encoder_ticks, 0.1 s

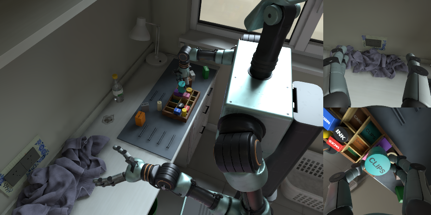R joints -5 48 85 48 -81 44, 388 -520 140, 0 0 -100, 67 -74 0, 46, tips 0 -32 145, 12 32 147, -12 31 147. L joints -29 6 138 -3 -30 98, 482 246 393, 98 0 -19, 0 -100 0, 126, tips 0 75 145, 12 -74 147, -12 -74 147. Torso joints 890. Base. Camera 143 615 1210, 22 -63 -74, -95 -31 -1
1986,2593,3015,2597,1126,2547,46,0,-32,145,12,32,147,-12,31,147,1721,2112,3615,2013,1705,3165,126,0,75,145,12,-74,147,-12,-74,147,890,0,0,2048

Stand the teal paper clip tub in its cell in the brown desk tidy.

2026,2523,3034,2524,1080,2369,32,0,-21,143,12,22,145,-12,22,145,1721,2113,3615,2013,1706,3165,126,0,75,145,12,-74,147,-12,-74,147,890,0,0,2048
